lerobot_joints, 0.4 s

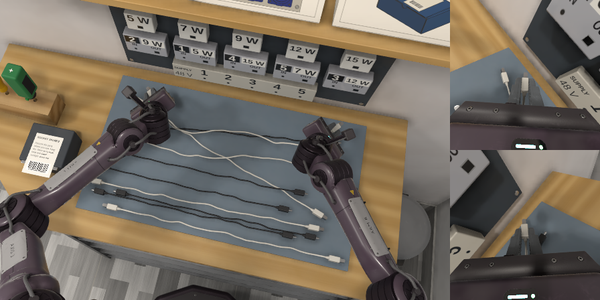R joints 47 38 -59 83 -22 -65 -57, 692 -259 74, 69 -34 -64, -64 -69 -33, 13. L joints 44 38 -54 87 -21 -69 -61, 683 251 89, 69 34 -64, 64 -69 33, 13. Torso joints 720. Base. Camera 149 -69 1202, 35 7 -93, 21 -98 0
{"right_j1.pos": 47.2, "right_j2.pos": 38.1, "right_j3.pos": -58.7, "right_j4.pos": 82.9, "right_j5.pos": -22.4, "right_j6.pos": -65.2, "right_j7.pos": -56.8, "right_grip.pos": 12, "left_j1.pos": 44.0, "left_j2.pos": 37.6, "left_j3.pos": -54.1, "left_j4.pos": 86.8, "left_j5.pos": -21.0, "left_j6.pos": -69.1, "left_j7.pos": -60.8, "left_grip.pos": 12, "t1.pos": 720.2, "forward.pos": 0.0, "left.pos": 0.0, "turn_left.pos": 0.0}

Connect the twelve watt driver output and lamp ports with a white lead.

{"right_j1.pos": 37.5, "right_j2.pos": 49.2, "right_j3.pos": -52.3, "right_j4.pos": 97.2, "right_j5.pos": -18.1, "right_j6.pos": -51.3, "right_j7.pos": -51.7, "right_grip.pos": 0, "left_j1.pos": 35.4, "left_j2.pos": 41.9, "left_j3.pos": -43.8, "left_j4.pos": 100.8, "left_j5.pos": -24.3, "left_j6.pos": -60.7, "left_j7.pos": -54.3, "left_grip.pos": 0, "t1.pos": 720.1, "forward.pos": 0.0, "left.pos": 0.1, "turn_left.pos": 0.0}
